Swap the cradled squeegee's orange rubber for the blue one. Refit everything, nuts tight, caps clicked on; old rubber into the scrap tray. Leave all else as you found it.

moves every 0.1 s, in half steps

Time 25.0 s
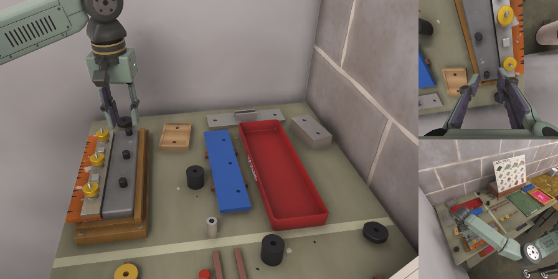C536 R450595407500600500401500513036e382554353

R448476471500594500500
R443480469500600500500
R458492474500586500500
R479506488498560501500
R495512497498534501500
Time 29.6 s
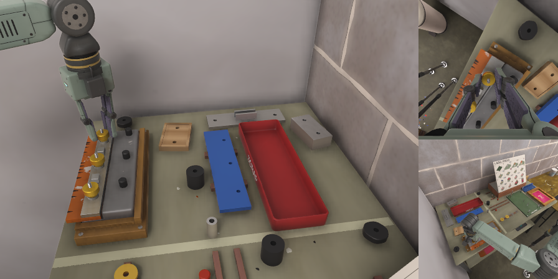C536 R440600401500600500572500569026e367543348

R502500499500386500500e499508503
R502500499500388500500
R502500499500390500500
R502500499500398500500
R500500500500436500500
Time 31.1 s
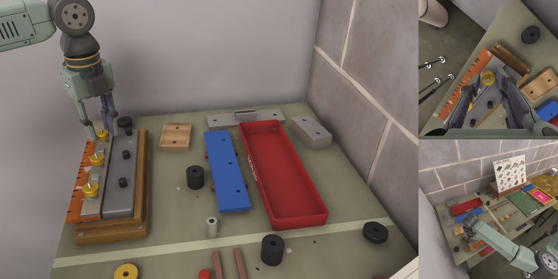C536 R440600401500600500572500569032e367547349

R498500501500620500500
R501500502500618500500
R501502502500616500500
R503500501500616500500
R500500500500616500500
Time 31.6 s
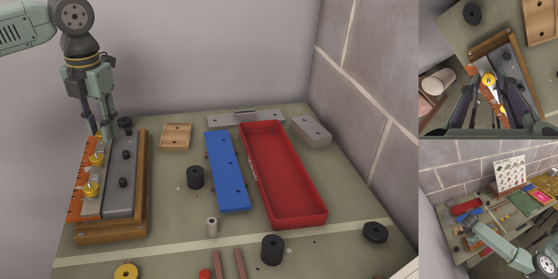C536 R440600401500600500589500454032e367551350

R500500500500618500500
R500500500500620500500
R500500500500618500500
R500500500500618500500
R500500500500618500500
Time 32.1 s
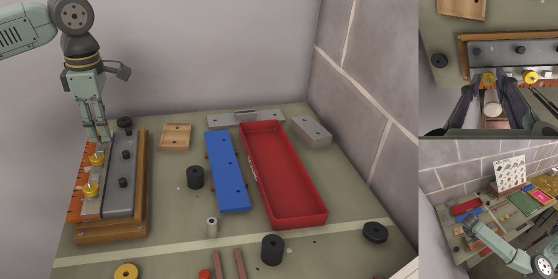C536 R440600401500600500510500400032e367555351

R502500499500620500500
R502500499500618500500
R500500500500618500500
R500500500500618500500e500500500
R500500500500618500500e499492498
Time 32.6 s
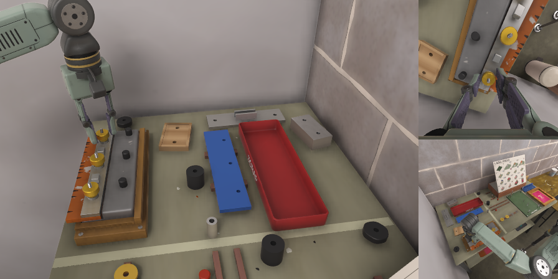C536 R440600401500600500409500459032e367557352

R500500500500616500500
R500500500500600500486
R500500500500520500500
R500500500500430500500
R500500500500388500500
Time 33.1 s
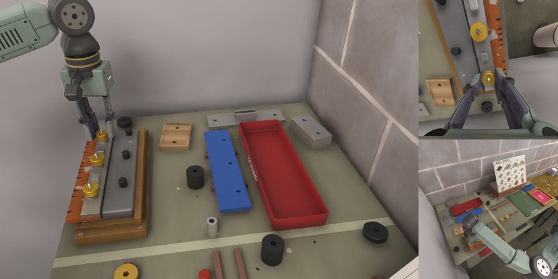C536 R440600401500600500400500495027e367556352

R500500500500384500500
R500500500500380500500
R500500500500382500500
R500500500500380500500
R500500500500382500500
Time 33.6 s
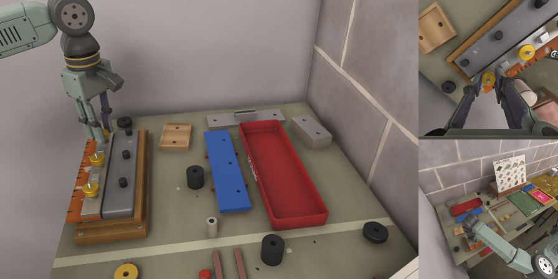C536 R440600401500600500450500413026e366553351

R500500500500382500500
R500500500500382500500
R500500500500380500500
R500500500500380500500
R500500500500382500500
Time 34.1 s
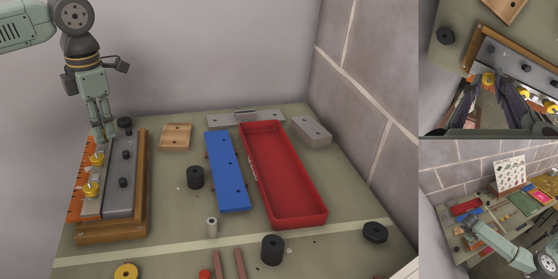C536 R440600401500600500566500424026e367548349

R500500500500382500500
R500500500500384500500
R500500500500382500500
R500500500500382500500e501488496
R500500500500380500500e497500499
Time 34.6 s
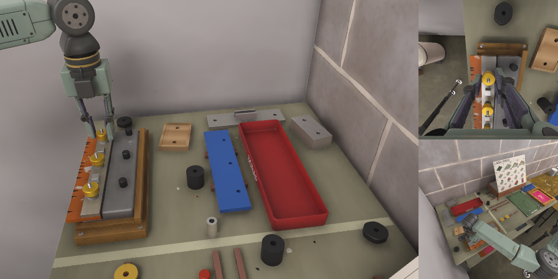C536 R440599401500600500597500526026e367544348

R500500500500382500500
R500500500500380500500e499500498
R500500500500384500500e498506501
R500500500500380500500
R500500500500382500500
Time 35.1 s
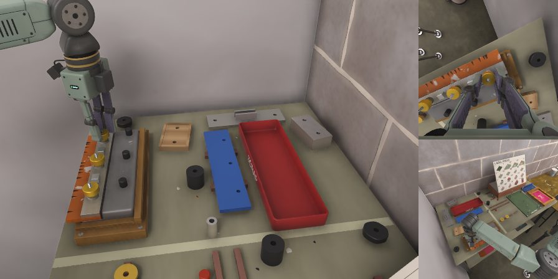C536 R440599401500600500520500598026e367543348

R500500500500388500500
R500500500500432500500
R500500500500476500500
hold
hold
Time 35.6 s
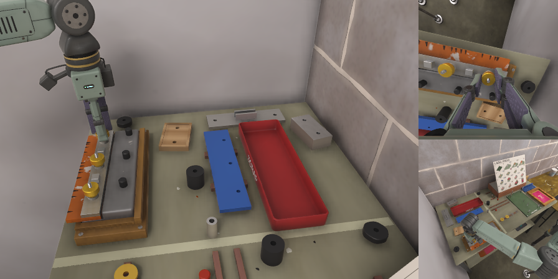C536 R440599401500600500467500594026e368540347

R500500500500550500510
R500500500500600500506
R500500500500616500500
R500500500500618500500
R500500500500616500500
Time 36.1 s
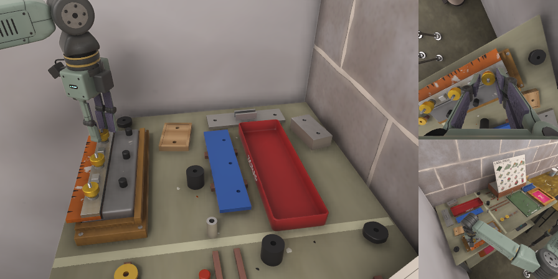C536 R440599401500600500545500589032e367544348

R498500501500620500500
R498502501500618500500
R500502500500618500500
R500500500502618499500
R500500500502620499500
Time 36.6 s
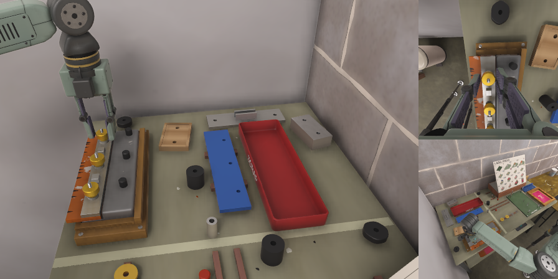C536 R440600401500600500600500498032e366549350

R501500502500620500500
R502500499500620500500
R500500500501618502500
R500500500501620502500
R502500499500616500500
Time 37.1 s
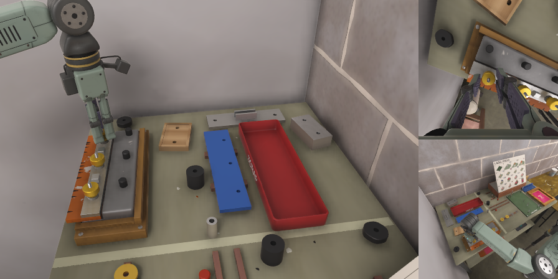C536 R440599401500600500542500409032e367553351

R500500500500618500500
R500500500500620500500
R500500500500620500500
R501500502500618500500
R500500500500618500500
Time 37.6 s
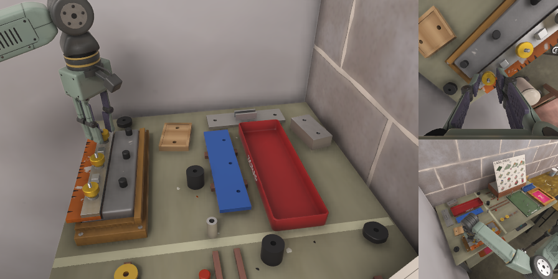C536 R440599401500600500436500423032e367556352

R500500500500618500500e500498500
R500500500500618500500
R500500500500618500500e500500500
R500502500500602500486
R500500500500520500500
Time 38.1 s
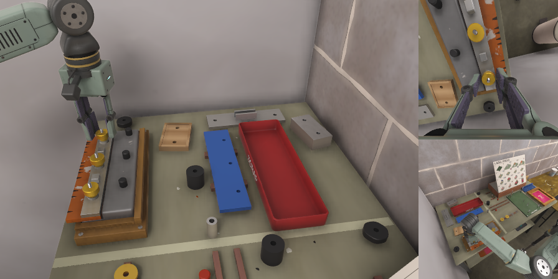C536 R440599401500600500402500519031e367557352

R500500500500430500500
R500500500500390500500
R500500500500382500500
R500500500500380500500
R500500500500382500500
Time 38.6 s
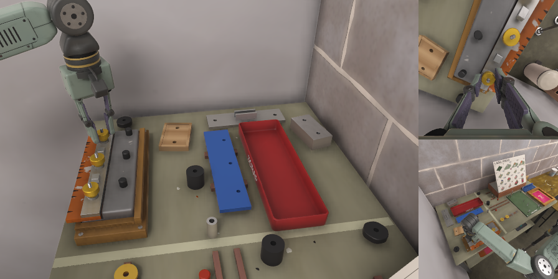C536 R440599401500600500424500435026e366554351

R500498500500380500500
R500498500500382500500
R500500500500380500500
R500500500500380500500
R500500500500382500500
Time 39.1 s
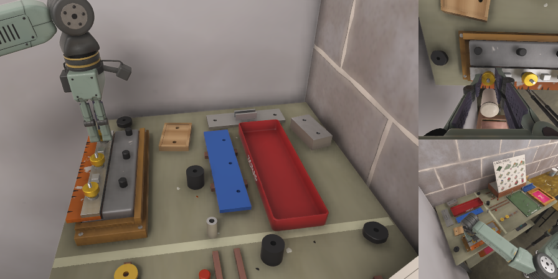C536 R440599401500600500527500404026e366550350

R500500500500382500500
R500500500500384500500
R500500500499380498500
R500500500499380498500
R500500500500380500500
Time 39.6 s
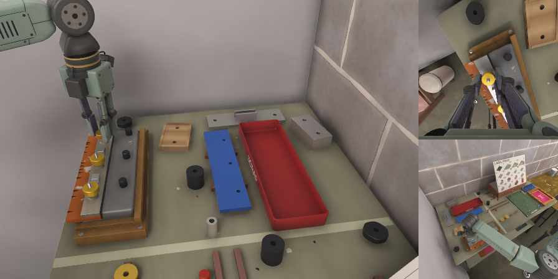C536 R440599401500600500595500470026e367545348

R500500500500380500500e501488496
R500500500500384500500e497502499
R500500500500384500500
R500500500500382500500e499498498
R500500500500380500500e496504499
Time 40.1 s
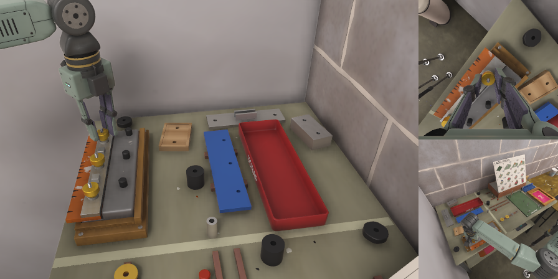C536 R440599401500600500559500581026e367543348

R500500500500384500500
R500500500500380500500
R500500500500390500500
R499500498500430500500
hold
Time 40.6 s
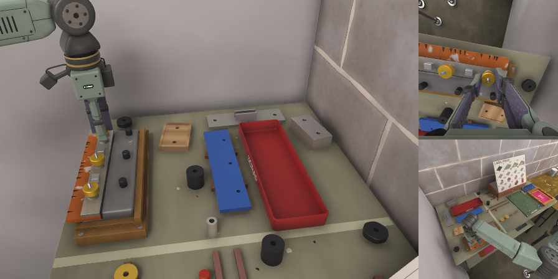C536 R440599401500600500468500595026e368540347

R500500500500498500500
hold
R500500500500508500510
R500500500500550500506
R500500500500596500500
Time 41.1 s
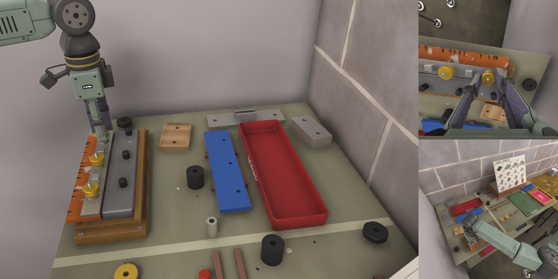C536 R440599401500600500481500598031e368541347

R499500498500616500500
R498500501500618500500
R500500500500616500500
R500500500500618500500
R500500500500618500500
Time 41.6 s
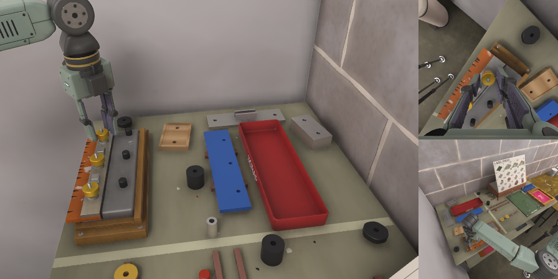C536 R440599401500600500579500561032e367546349

R498500501500620500500
R501500502502618499500
R500500500500618500500
R500500500500618500500
R500500500500618500500
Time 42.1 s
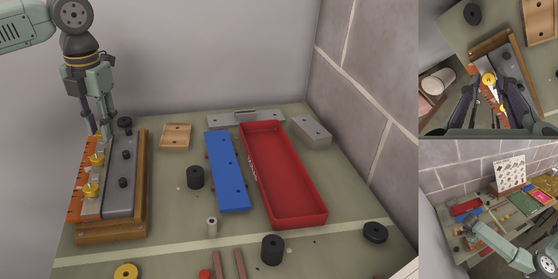C536 R440599401500600500589500455032e366551350

R500500500500618500500
R503500501500620500500
R503502501500618500500
R500500500500618500500
R500500500502620499500
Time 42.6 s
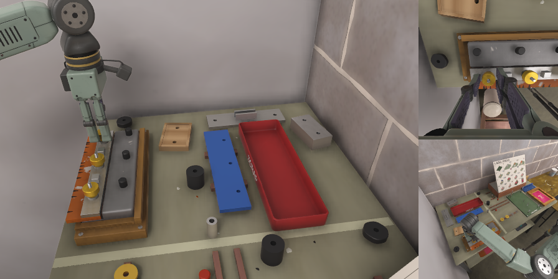C536 R440599401500600500510500401032e367554351

R500500500502620499500
R500500500500618500500
R500500500501620502500
R500500500501618502500e502498499
R500500500500616500500e499490498
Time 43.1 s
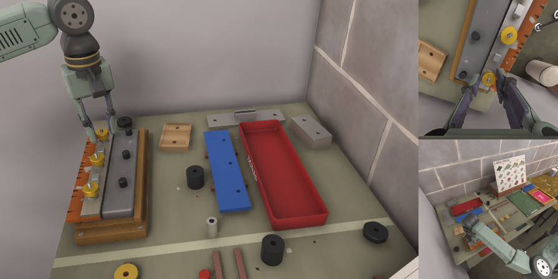C536 R440599401500600500409500459032e367556352

R500500500500616500500
R499500498500604500486
R499500498500520500500
R500500500500430500500
R501500502500388500500
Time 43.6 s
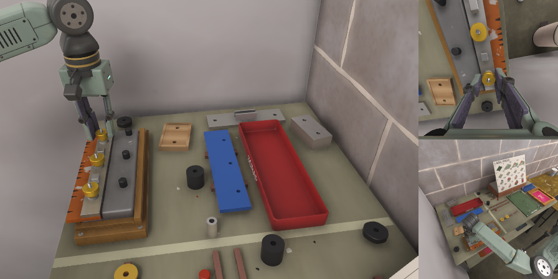C536 R440599401500600500400500495026e366556351

R501500502500384500500
R500500500500382500500
R500500500500380500500
R500500500500380500500
R500500500500380500500
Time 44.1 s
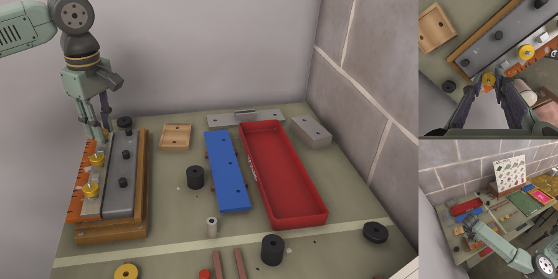C536 R440599401500600500460500408026e366552351

R500500500499382498500
R500500500499382498500
R500500500500382500500
R500500500500382500500
R500500500500382500500
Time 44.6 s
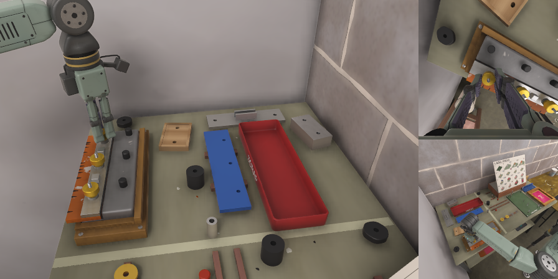C536 R440599401500600500566500425026e366548349

R500500500500384500500
R500500500500382500500
R500500500500380500500
R500500500500382500500e501490496
R500500500500384500500e498504501
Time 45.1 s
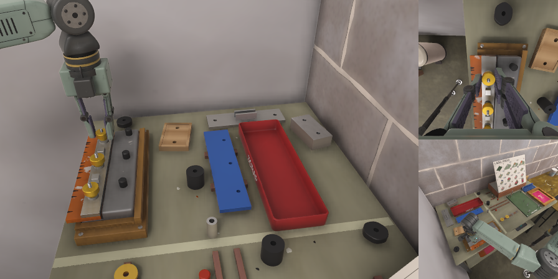C536 R440599401500600500597500525026e367543348

R500500500500380500500
R502500499500380500500e498506501
R502500499500382500500
R500500500500380500500
R500500500502382499500e503484495
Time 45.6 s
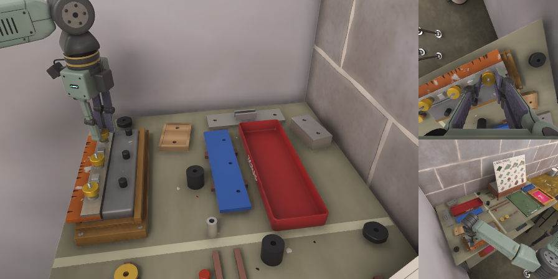C536 R440599401500600500520500598026e368542347

R500500500500388500500
R500500500500432500500
hold
R500500500500496500500
hold
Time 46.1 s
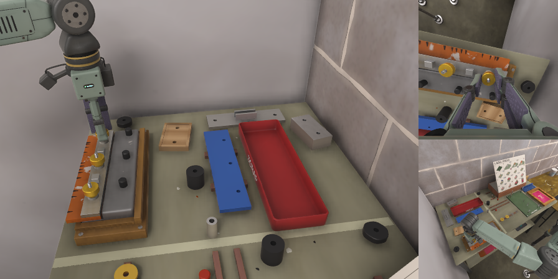C536 R440599401500600500467500594026e368540347

hold
R500500500500548500510
R500500500500596500506
R500500500500612500500
R500500500500610500500
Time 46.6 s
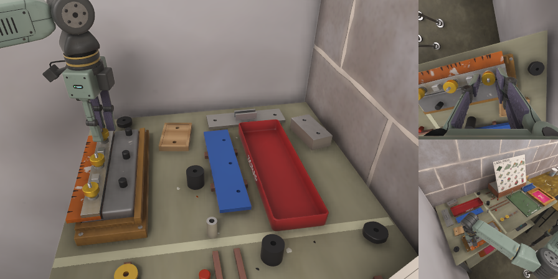C536 R440599401500600500512500599032e367543348

R498500501500612500500
R500500500500612500500
R500500500500612500500
R500502500500614500500
R501500502500614500500
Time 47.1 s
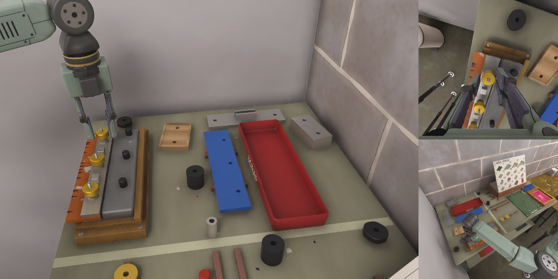C536 R440599401500600500596500529032e366548349

R500500500500614500500
R500500500500612500500
R500500500500610500500
R501500502500612500500
R501500502500612500500
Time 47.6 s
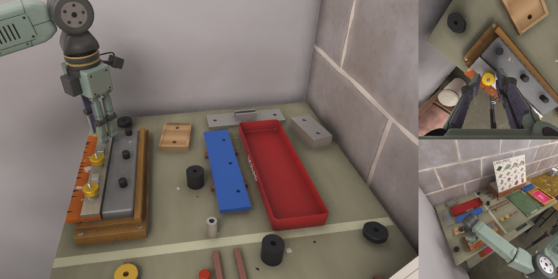C536 R440599401500600500572500430032e367552351

R500500500500614500500
R500500500500610500500
R500500500500612500500
R500500500500612500500
R500500500500612500500
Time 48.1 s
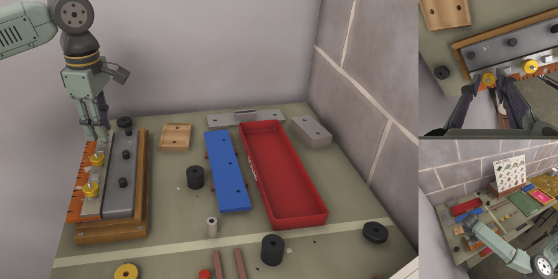C536 R440599401500600500484500401032e367555351

R500502500500614500500
R502502499500614500500
R502500499500614500500e499494498
R500498500500612500500
R498498501500612500500
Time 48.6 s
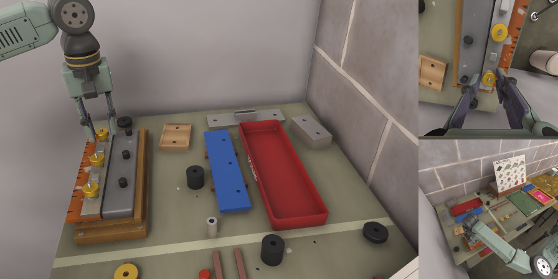C536 R440599401500600500403500477032e367556352

R500502500500612500500
R500502500500612500500
R500500500500610500500
R499500498500604500500
R499500498500564500500
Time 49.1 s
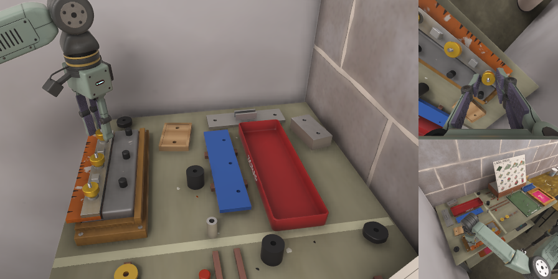C536 R440599401500600500431500573032e367558352

R500500500500524500500
hold
hold
R500500500500450500486
R500498500500404500500
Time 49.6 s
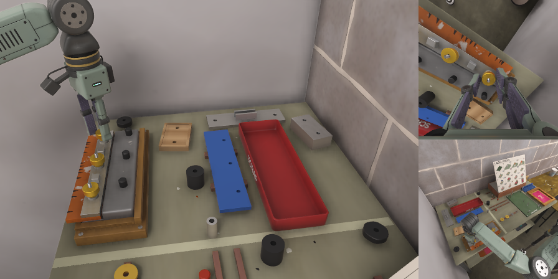C536 R440599401500600500428500570032e367558352

R500498500500390500500
R500500500500386500500
R500500500500388500500
R500500500500388500500
R500500500500388500500
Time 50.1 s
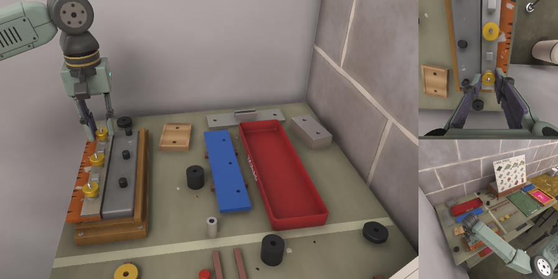C536 R440599401500600500404500473026e367555351

R500500500500386500500
R500500500500386500500
R501500502500388500500
R500500500500388500500
R500500500500386500500
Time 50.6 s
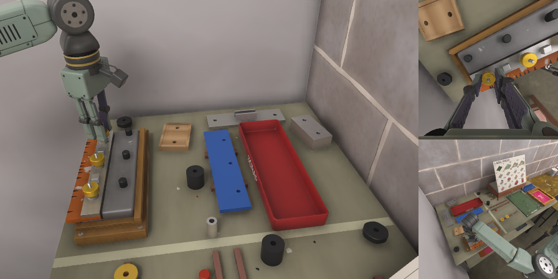C536 R440599401500600500479500402026e367552351

R500500500500388500500
R500500500500386500500
R500500500500388500500
R500500500500388500500
R500500500500388500500
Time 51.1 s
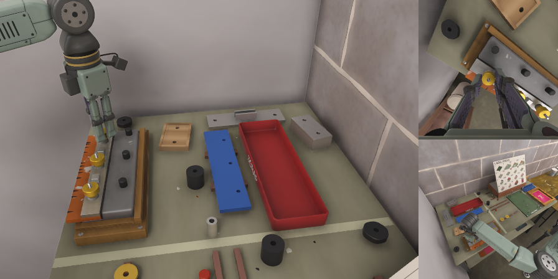C536 R440599401500600500575500434026e367547349

R500500500500388500500
R500500500500386500500
R500500500502388499500
R500500500502388499500e497496499
R500500500500386500500
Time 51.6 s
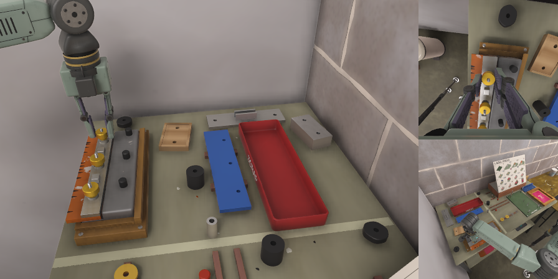C536 R440599401500600500594500533026e367544348

R500502500500388500500
R500500500500386500500e500504500
R500500500500388500500
R500502500500388500500
R502500499500388500500e503486495
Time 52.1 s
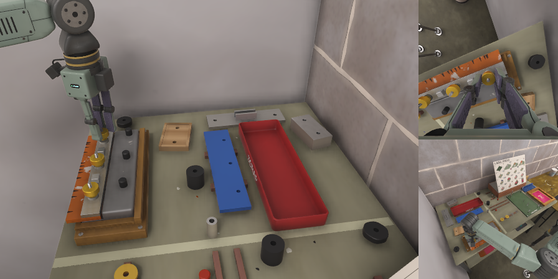C536 R440599401500600500515500599026e368542347

R500498500500398500500
R500494500500436500500
R500492500500478500500
R500490500
R500492500
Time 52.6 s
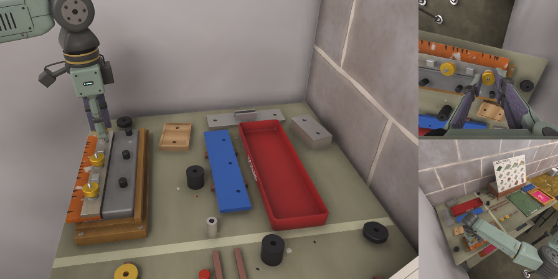C536 R440598401500600500466500594026e368539346

R500494500
hold
hold
hold
R500490500500516500490
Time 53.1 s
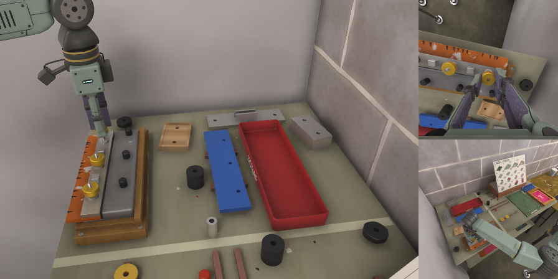C536 R440596401500600500468500595026e368539346

R500480500500540500500
R500476500500572500500
R500478500500598500500
R504484499500610500500
R508490497500614500500
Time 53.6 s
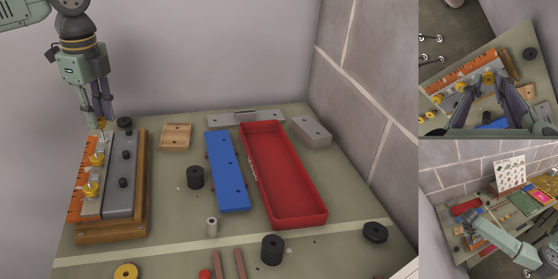C536 R440591401500600500547500588026e368541347

R518494496500614500500
R524496496500614500500
R527498493500614500500
R525502494500616500500
R525506494500614500500
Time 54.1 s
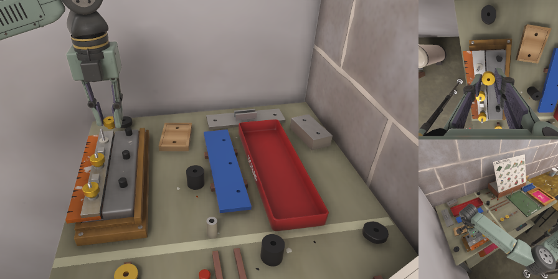C536 R447591399500600500600500499026e373545350

R526510495502614499500
R528510495502614499500
R525514494500614500500
R520512495500614500500
R511512496500608500500
